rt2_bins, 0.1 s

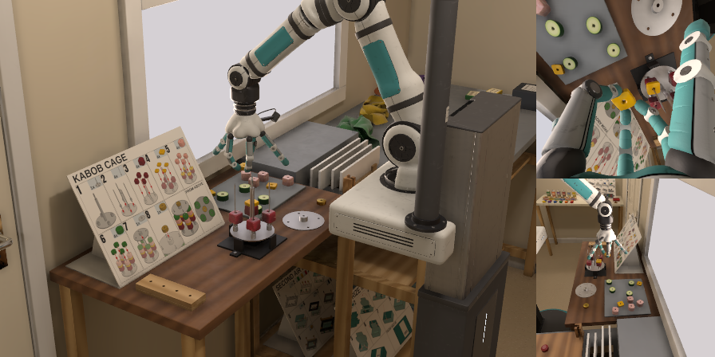R 547 -5 1046, 0 0 -100, -21 98 0, 29, tips 0 -23 147, 105 -34 136, 13 18 148, -13 18 147, -104 -34 137. Base. Camera -640 1687 1918, 50 -76 -41, -84 -55 0

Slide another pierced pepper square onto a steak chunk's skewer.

0 122 144 133 127 127 120 231 128 128 128 128 128 128 128 128 128 128 128 128 128 128 128 128 128 128
